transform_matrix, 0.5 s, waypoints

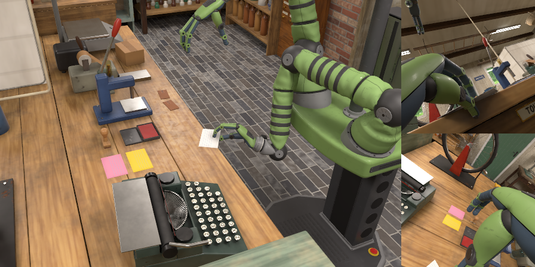R 547 -136 439, 0 0 -100, 100 0 0, 118, tips 15 -28 141, 23 110 144, 6 110 144. L 464 -206 -1, 83 -47 -31, -27 16 -95, 19, tips 15 -25 147, 23 -59 144, 6 -58 144. Camera 1034 1001 945, -31 -76 -57, -93 38 0
right matrix: 0.000 1.000 -0.002 0.547 1.000 0.000 0.001 -0.136 0.001 -0.002 -1.000 0.439; gripper: 0.118; thumb: 0.015 -0.028 0.141; index: 0.023 0.110 0.144; middle: 0.006 0.110 0.144
left matrix: -0.494 -0.267 0.828 0.464 -0.870 0.157 -0.468 -0.206 -0.005 -0.951 -0.309 -0.001; gripper: 0.019; thumb: 0.015 -0.025 0.147; index: 0.023 -0.059 0.144; middle: 0.006 -0.058 0.144

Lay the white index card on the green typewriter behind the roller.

right matrix: 0.000 1.000 -0.001 0.547 1.000 0.000 0.000 -0.136 0.000 -0.001 -1.000 0.439
left matrix: -0.494 -0.267 0.827 0.464 -0.870 0.157 -0.468 -0.206 -0.004 -0.951 -0.310 -0.001; gripper: 0.009; thumb: 0.015 -0.029 0.147; index: 0.023 -0.050 0.144; middle: 0.006 -0.053 0.144
